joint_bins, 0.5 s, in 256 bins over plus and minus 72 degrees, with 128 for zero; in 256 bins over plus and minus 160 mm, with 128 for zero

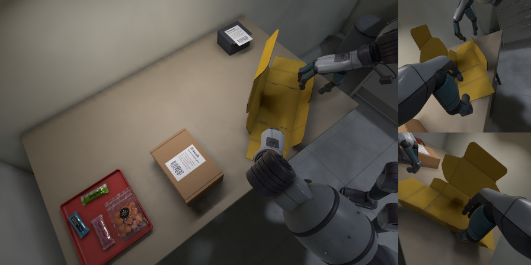R joints 56 39 -42 126 18 -91 53, 659 -134 115, 11 0 -99, 99 -3 11, 49, tips 21 23 153, 30 92 155, 5 92 154. L joints 66 29 -29 81 82 -87 -59, 765 156 76, -1 -12 -99, -7 99 -12, 27, tips 24 -25 134, 25 -91 135, 9 -54 93. Torso joints 469. Base. Camera 867 478 776, 18 -42 -89, -95 -31 -4

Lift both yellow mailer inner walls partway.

129 128 128 128 129 127 128 137 128 121 129 126 138 129 128 119 122 128 128 128 128 128 128 128 58 128 128 128 128 128 128 128 128 128 128 128 128 128
